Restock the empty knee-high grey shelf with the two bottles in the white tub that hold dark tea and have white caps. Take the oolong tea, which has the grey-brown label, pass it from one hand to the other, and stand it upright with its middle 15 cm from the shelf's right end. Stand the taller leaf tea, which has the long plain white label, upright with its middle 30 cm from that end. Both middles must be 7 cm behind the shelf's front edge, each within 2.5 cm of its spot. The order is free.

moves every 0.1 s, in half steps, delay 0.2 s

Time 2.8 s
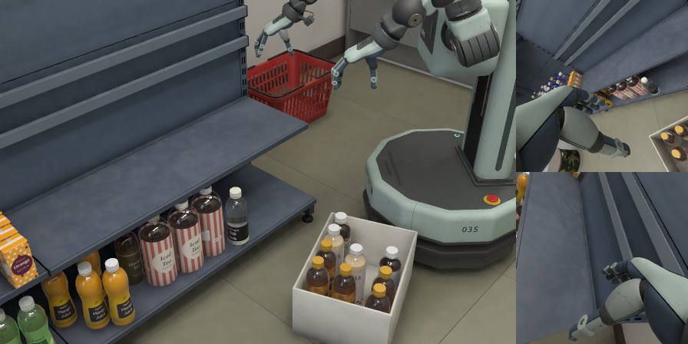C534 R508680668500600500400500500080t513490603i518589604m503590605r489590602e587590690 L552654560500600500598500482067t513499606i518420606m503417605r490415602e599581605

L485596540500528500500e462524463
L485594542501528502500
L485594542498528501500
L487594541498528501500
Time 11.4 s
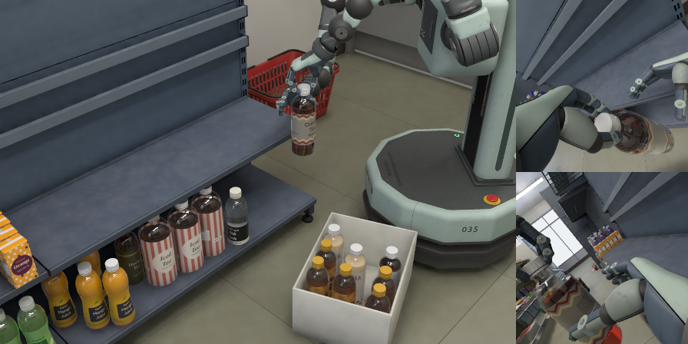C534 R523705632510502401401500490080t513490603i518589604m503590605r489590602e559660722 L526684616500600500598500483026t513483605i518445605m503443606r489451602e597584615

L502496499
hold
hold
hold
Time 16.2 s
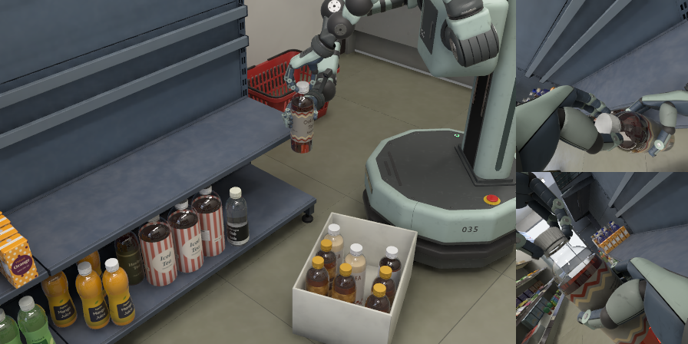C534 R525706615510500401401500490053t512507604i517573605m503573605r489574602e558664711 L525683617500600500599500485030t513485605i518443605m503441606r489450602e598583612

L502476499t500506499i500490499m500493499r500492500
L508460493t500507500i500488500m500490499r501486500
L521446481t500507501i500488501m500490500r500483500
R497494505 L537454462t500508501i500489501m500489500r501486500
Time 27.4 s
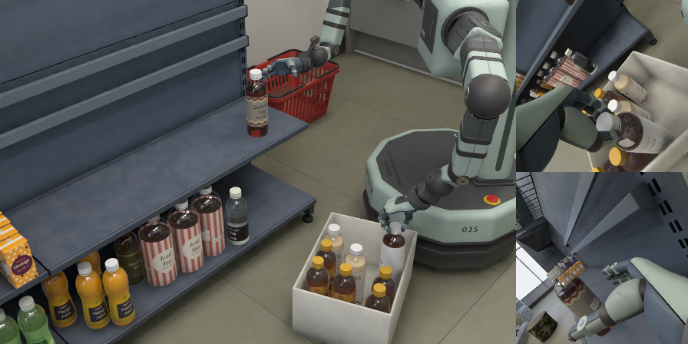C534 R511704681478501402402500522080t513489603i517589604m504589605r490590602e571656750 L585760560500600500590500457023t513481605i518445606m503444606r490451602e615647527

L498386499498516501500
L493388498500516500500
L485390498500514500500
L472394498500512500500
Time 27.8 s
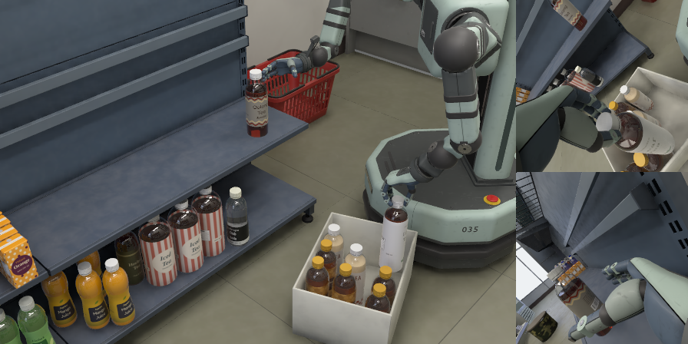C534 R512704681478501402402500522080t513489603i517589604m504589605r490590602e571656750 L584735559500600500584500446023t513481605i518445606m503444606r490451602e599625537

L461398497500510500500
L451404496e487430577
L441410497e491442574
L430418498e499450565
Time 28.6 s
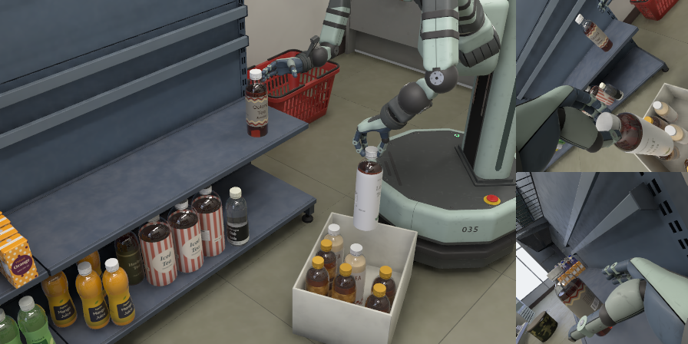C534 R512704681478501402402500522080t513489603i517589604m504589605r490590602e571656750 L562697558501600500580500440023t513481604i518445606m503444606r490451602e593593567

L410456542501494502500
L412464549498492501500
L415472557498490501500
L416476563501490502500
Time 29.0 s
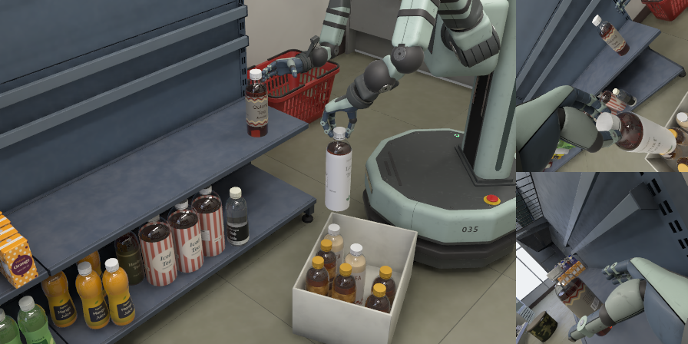C534 R512704681478501402402500522080t513489603i517589604m504589605r490590602e571656750 L545689564500600500581500441023t513481604i518445606m503444606r490451602e591589577

L418480566501490502500
L420482568501490502500e477510540
L420484568501490502500e476514538
L419484566500490500500e474518539
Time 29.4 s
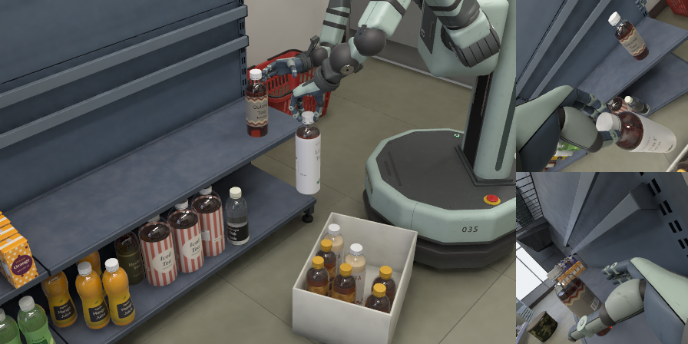C534 R512704681478501402402500522080t513489603i517589604m504589605r490590602e571656750 L524684579501600500585499447023t513481604i518445606m503444606r490451602e586590587

L418484568500490500500e470522540
L418484568501488502500e470524538
L420484568501488502500e469528534
L420484568499490502500t501475492i499517494e467534531
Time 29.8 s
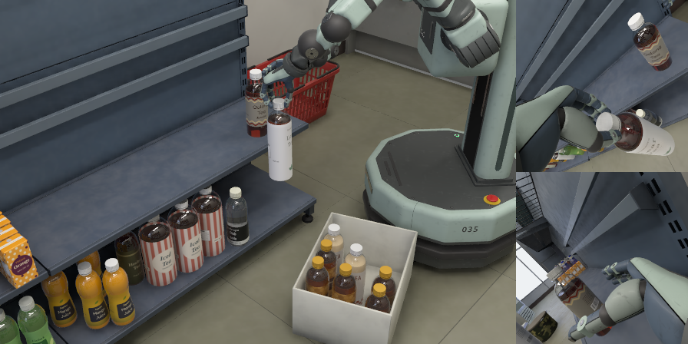C534 R512704681478501402402500522080t513489603i517589604m504589605r490590602e571656750 L507682594501600500589499454023t513481604i518445606m503444606r490451602e581593596

L420484568498490501500e464540527
L420484568500490500500
L419482566501490502500
L421484563501490502500
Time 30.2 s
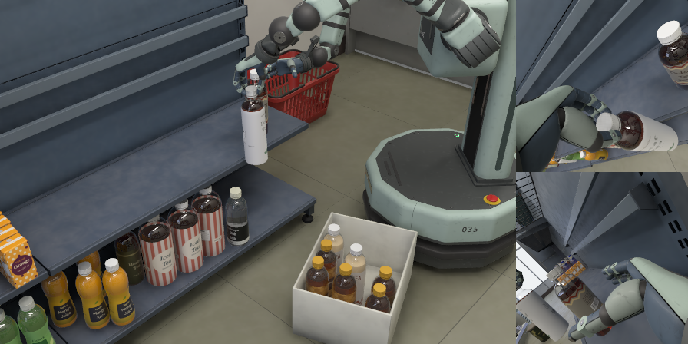C534 R512704681478501402402500522080t513489603i517589604m504589605r490590602e571656750 L489680608501600499592499461023t513481605i519445606m503444606r490451602e575600603

L427488562501492502500
L438498552501494502500
L453506539
L473510523499498502500
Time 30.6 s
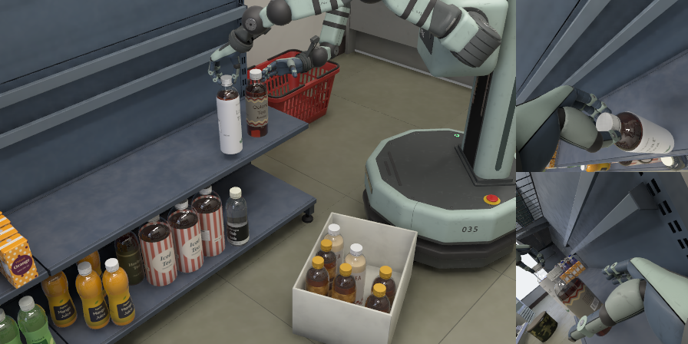C534 R511704681478501402402500522080t513489603i517589604m504589605r490590602e571656750 L475679621501600500594499466023t512481605i519445606m503444606r490451602e566612607

L490510509
L499504502
hold
hold
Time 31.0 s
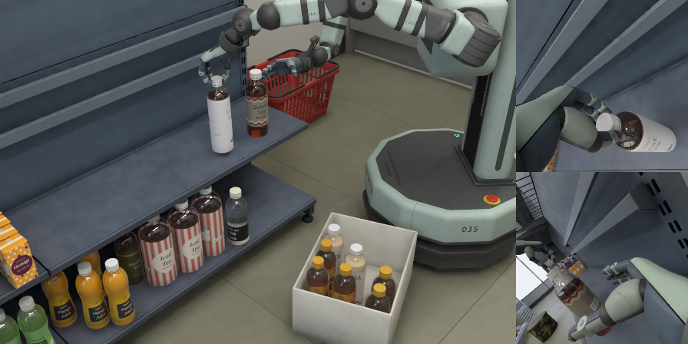C534 R512704681478501402402500522080t513489603i517589604m504589605r490590602e571655750 L467682626501600500595499469023t512481605i519445606m503444606r490451602e561623608

L504494499
hold
hold
hold
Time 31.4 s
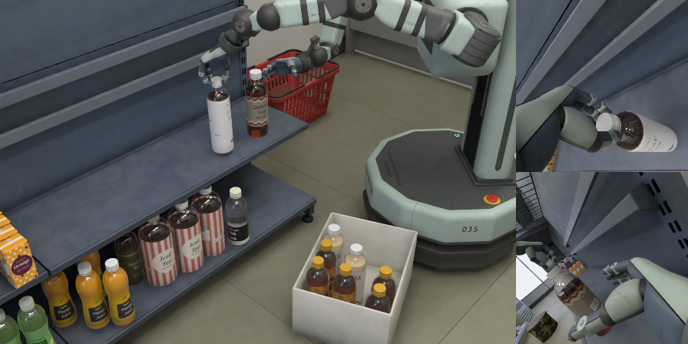C534 R511704681478501402402500522080t513489603i517589604m504589605r490590602e571656750 L467682627501600499595499468023t512481605i519445606m503444606r490451602e561623608

L503494497499500502500
L505496496497500505500
L506496498495500506500
L505496496493500506500
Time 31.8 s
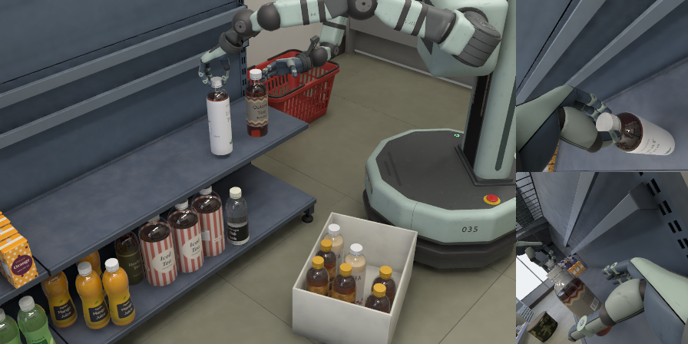C534 R511704681478501402402500522080t513489603i517589604m504589605r490590602e571656750 L467682626500600499595500468023t512481605i519445606m503444606r490451602e561623608

L505498494
L505502496
L504506499t503475492i498517493
L502506499498500501500
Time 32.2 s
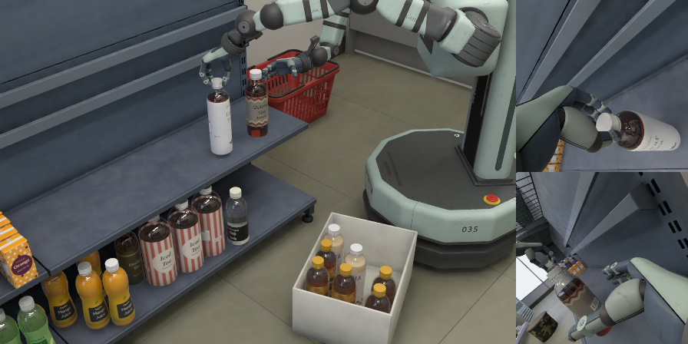C534 R512704681478501402402500522080t513489603i517589604m504589605r490590602e571656750 L468683626496600496595502468023t512481605i519445606m503444606r490451602e563620610

L502506499
L504504499
L504506499
L502494499
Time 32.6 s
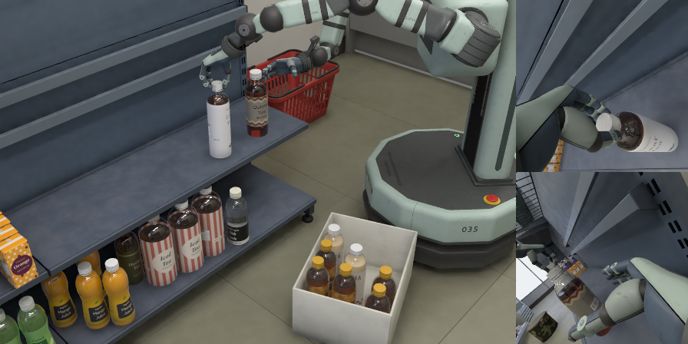C534 R511704681478501402402500522080t513489603i517589604m504589605r490590602e571656750 L467685626496600495595502468024t513481605i517445605m503444606r490451602e562621611

L504494499
hold
hold
hold
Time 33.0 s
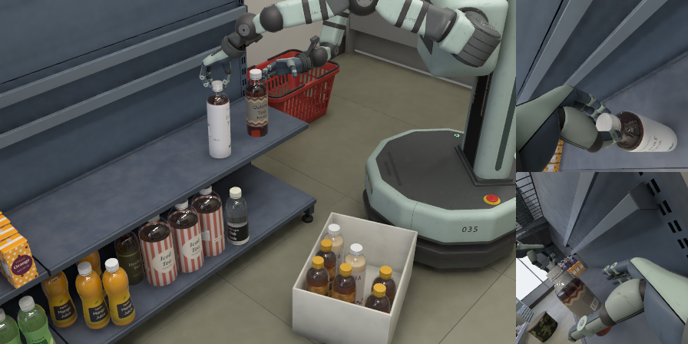C534 R511704681478501402402500522080t513489603i517589604m504589605r490590602e571656750 L468685625496600495595502468024t513481605i517446605m503444605r490451602e562621611

L502496499
L502498499t501481495i500511496m501508497
L504498499501498502500t500494499i500503499m500502499
L504498499t500501500i500499500m500499500
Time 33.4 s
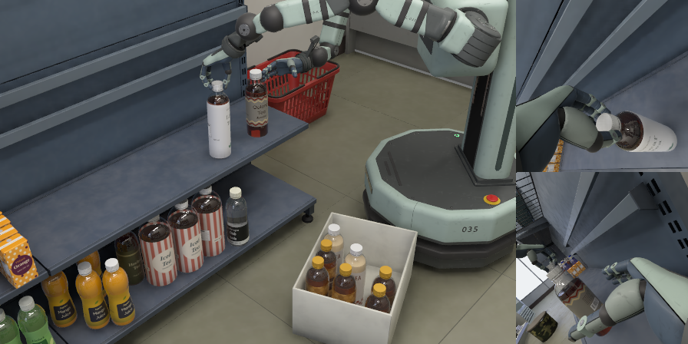C534 R512704681478501402402500522080t513489603i517589604m504589605r490590602e571656750 L468685626496600495595502468024t513481605i517446605m503444605r490451602e562621611

L504498499500498500500r500499500
Lt500501500m500499500r500498500
L502500499500498500500i500499500
L502496499500496500500t500503500i500497500m500497500r500496500
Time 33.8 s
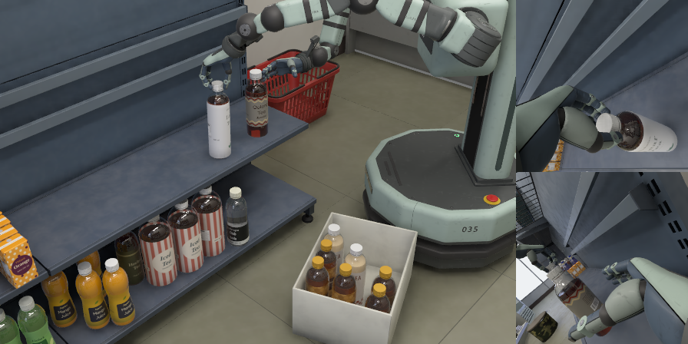C534 R512704681478501402402500522080t513489603i517589604m504589605r490590602e571656750 L468685625496600495595502469028t513484605i517444605m502443606r490450602e563621611

L504488501t500505500i500492500m500493500r500491500
L504474501t500507499i500490499m501490499r500485500
L506456500t500508500i500489500m501489499r500487501
L511442497t500508500i500489500m501489500r500485500
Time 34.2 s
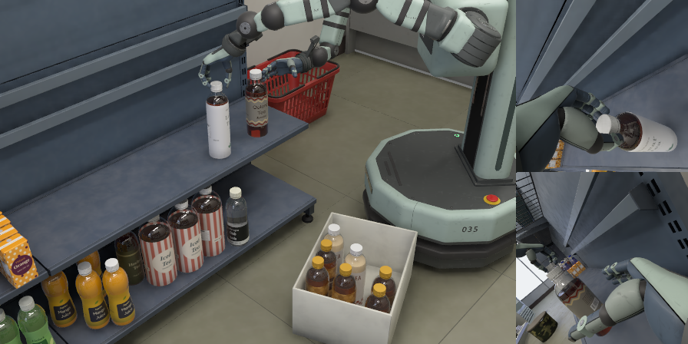C534 R512704681478501402402500522080t513489603i517589604m504589605r490590602e571656750 L468684626496600495596502471036t513487605i517439605m502438606r490444602e563620612

L535438485t500510500i500489500m500489500r500486500
L558442470t500510500i500489500m500489500r500486500
L575458459t500511500i500490501m500489500r500488500
L580480455t500511499i500489500m500489500r500491500
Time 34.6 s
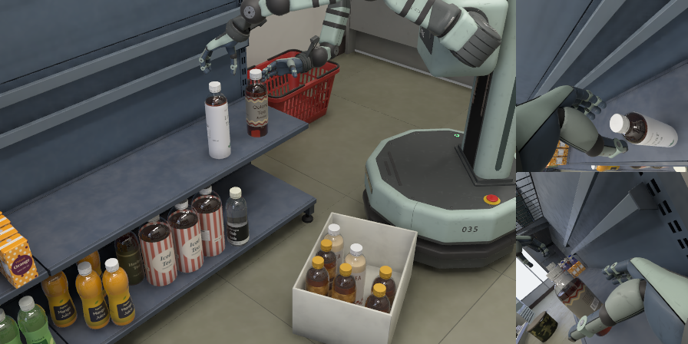C534 R511704681478501402402500522080t513489603i517589604m504589605r490590602e571656750 L472672624496600495596502471059t513497605i517425605m503425605r490426602e567612612

L571492458t500509499i500492499m500491500r500490500
L557494466i500495499
L541494475i500497499
L527496486
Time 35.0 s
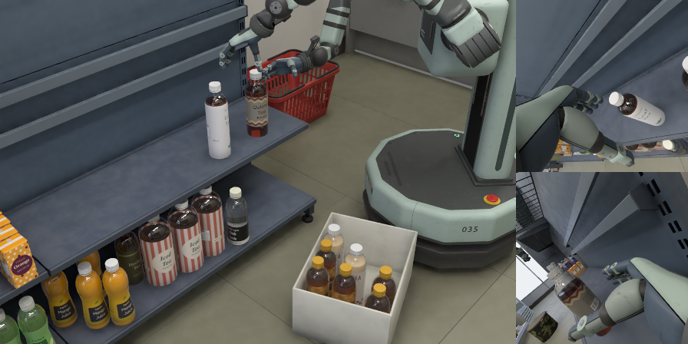C534 R512704681478501402402500522080t513489603i517589604m504589605r490590602e571656750 L488668615496600495596503471080t513509604i518413605m503412606r490413603e579597612

hold
hold
hold
L501498498
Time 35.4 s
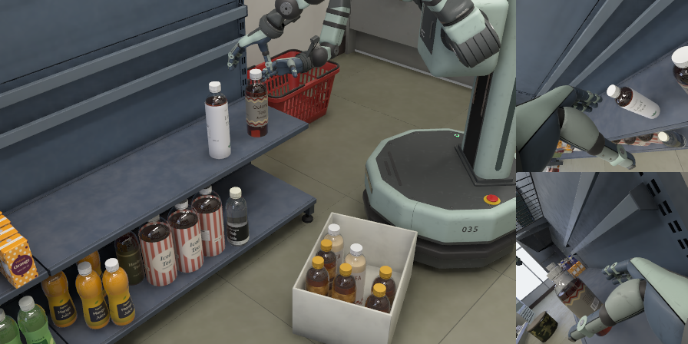C534 R512704681478501402402500522080t513489603i517589604m504589605r490590602e571656750 L492667613496600495596502471080t513511603i518411604m503411605r490410603e583593612

hold
hold
hold
hold
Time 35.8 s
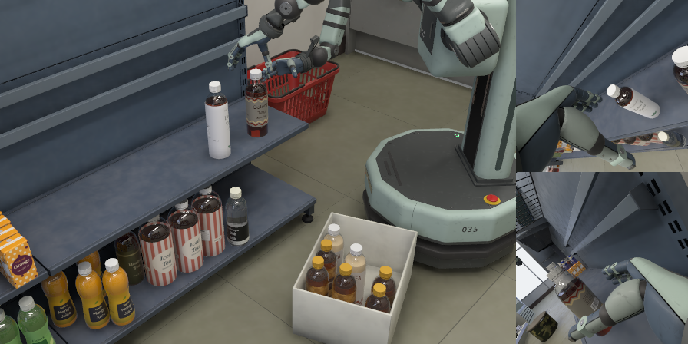C534 R512704681478501402402500522080t513489603i517589604m504589605r490590602e571656750 L492667613496600495596502471080t513511603i518411604m503411605r490410603e583593612

hold
hold
hold
hold
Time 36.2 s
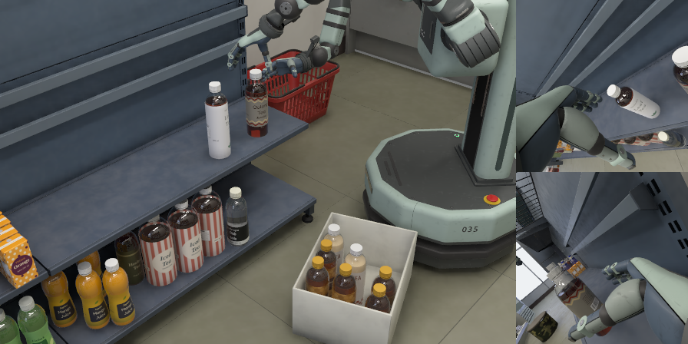C534 R512704681478501402402500522080t513489603i517589604m504589605r490590602e571656750 L492667613496600495596502471080t513511603i518411604m503411605r490410603e583593612

done
